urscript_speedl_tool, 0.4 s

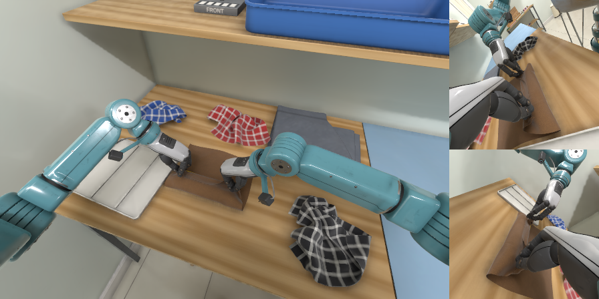R 26 504 298, 0 100 -1, -86 0 51, 0, tips 14 42 125, 20 49 125, 5 50 126. L -133 492 346, 0 100 1, -100 0 10, 0, tips 14 -47 123, 24 -48 125, 4 -44 124. Base. Head 9 49. Camera 1323, 0 75 66, 100 0 0

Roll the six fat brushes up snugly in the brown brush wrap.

speedl(in_tool([-0.004, 0.001, -0.003, 0.00, 0.00, 0.00]), a=5) # right
rq_move(255) # right
set_thumb([0.000, 0.000, 0.000]) # right
set_index([0.000, 0.000, 0.000]) # right
set_middle([0.000, 0.000, 0.000]) # right
speedl(in_tool([-0.004, 0.000, 0.001, 0.00, 0.01, 0.00]), a=5) # left
rq_move(255) # left
set_thumb([0.000, 0.000, 0.000]) # left
set_index([0.000, 0.000, 0.000]) # left
set_middle([0.000, 0.000, 0.000]) # left
set_base([0.000, 0.000, 0.000])
set_head([0.00, 0.00])
